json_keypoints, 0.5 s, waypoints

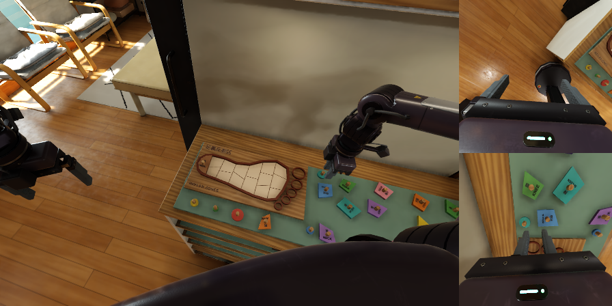R 364 -435 87, 0 1 -100, -89 45 0, 26. L 435 287 256, 0 0 -100, 0 -100 0, 110. Base. Camera 125 -22 678, 56 -17 -81, -29 -96 0
{"right": {"points": [363.9, -435.6, 207.2, 384.6, -445.0, 87.2, 343.9, -424.5, 87.2]}, "left": {"points": [435.2, 287.2, 375.6, 435.0, 222.2, 255.6, 435.0, 352.2, 255.6]}, "base": [0.0, 0.0, 0.000]}

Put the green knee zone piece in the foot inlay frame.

{"right": {"points": [325.0, -518.2, 193.9, 346.0, -526.1, 73.8, 303.3, -510.3, 74.0]}, "left": {"points": [435.3, 286.7, 375.6, 435.2, 221.8, 255.6, 435.2, 351.8, 255.7]}, "base": [0.0, -0.1, 0.000]}
